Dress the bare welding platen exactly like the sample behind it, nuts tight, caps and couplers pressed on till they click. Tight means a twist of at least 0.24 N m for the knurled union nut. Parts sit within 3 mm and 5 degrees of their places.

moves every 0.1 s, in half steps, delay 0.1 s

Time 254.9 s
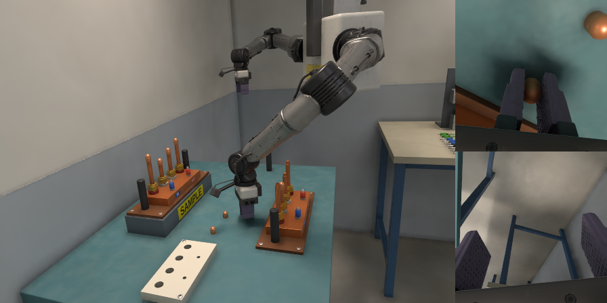C517 R514550658500600500482500598094e565485719 L504623473499600500482500598017e556523439

L535376507e545432462
L557380513e559440460
L584398519
L603422523
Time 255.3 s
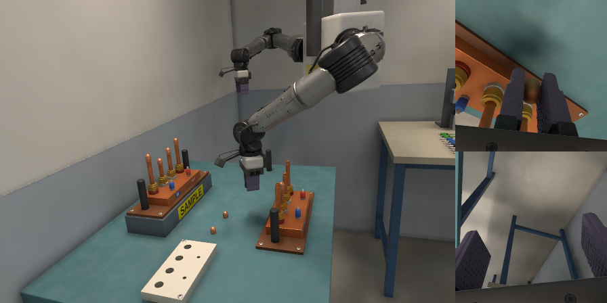C517 R514550658500600500482500598094e565485719 L510598474499600500482500598017e566509431

L608450524
L594474521
L565500516
L536516509
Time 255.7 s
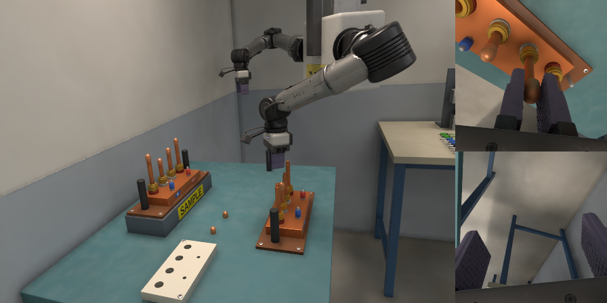C517 R514551658500600500482500598094e565485719 L531586479499600500482500598017e582506425

L515514505
hold
L500500500
hold
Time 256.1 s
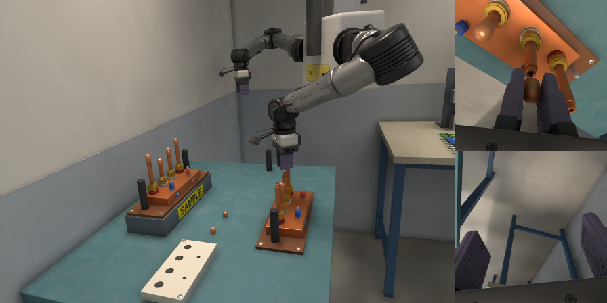C517 R514551658500600500482500598094e565485719 L536588481500600500482500598017e584507424

L500502500
L497514499
L497524499
L500526500
L500522500
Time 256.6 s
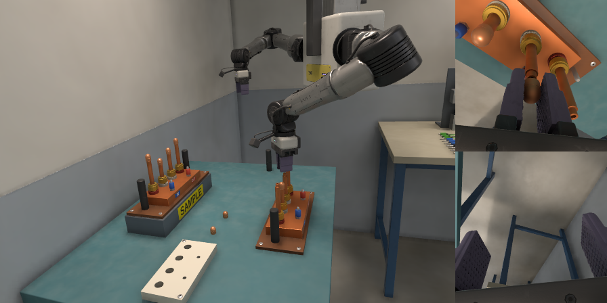C517 R514551658500600500482500598094e565485719 L535591481500600500482500598017e583508425

L500520500e490500502
L499518498
hold
L499508498
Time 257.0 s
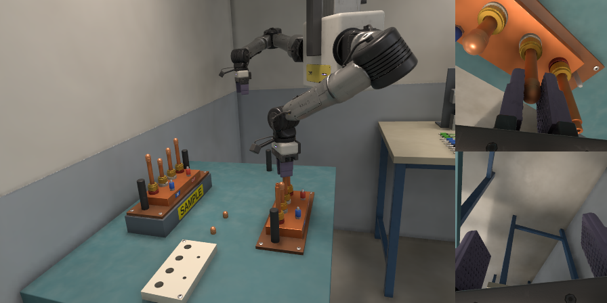C517 R514551658500600500482500598094e565485719 L536595481500600500482500598017e581509425

hold
hold
L499504498
L500500500
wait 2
L500500500500500500515
L500500500500500500511
hold
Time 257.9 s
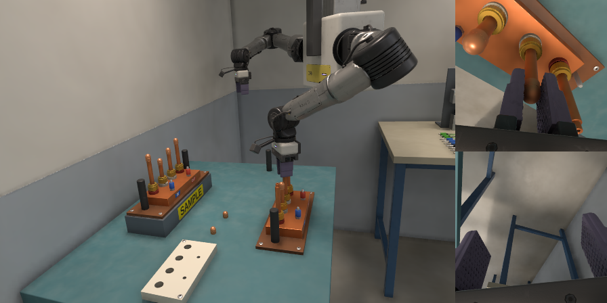C517 R514551658500600500482500598094e565485719 L536595481500600500482500598017e581509425

hold
hold
hold
L500488500
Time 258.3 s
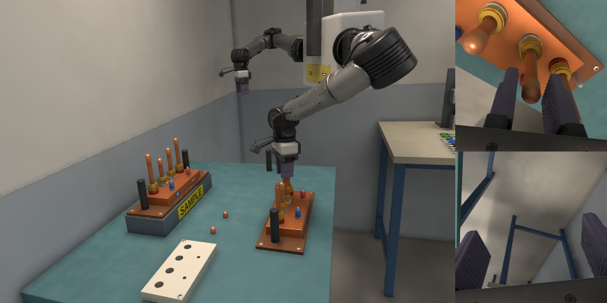C517 R514550658500600500482500598094e565485719 L536595481500600500482500598028e581509425

L500468500
L482458493500496500507
L448462481499490498500
L416482471500484500500
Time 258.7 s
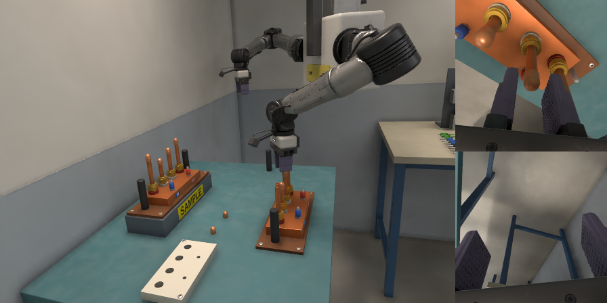C517 R514551658500600500482500598094e565485719 L533589480500600500480500598028e582507425

L395510462500478500500
L386532457500474500500e430508530
L382538457500472500500e425508534
L382540457500472500500
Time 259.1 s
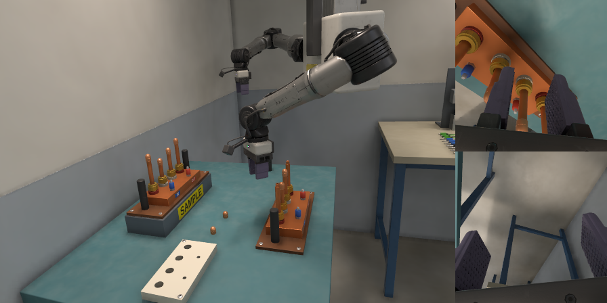C517 R514550658500600500482500598094e565485719 L511591471500600500464500593035e572506428

L384544458498472501500
L390554460499472503500
L397568463499472503500
L418576470499476503500e439558561
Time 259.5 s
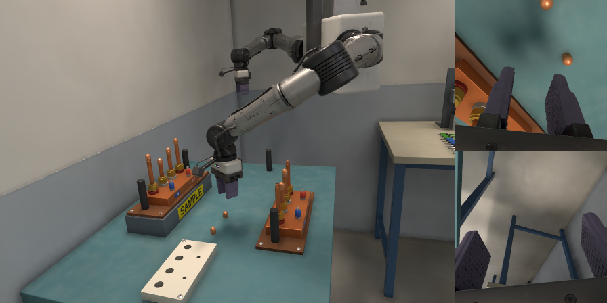C517 R514550658500600500482500598094e565485719 L487601462500600500446500584035e556512437

L443578479498480501500e451554558
L469570487498486501500
L486554493
L497532497
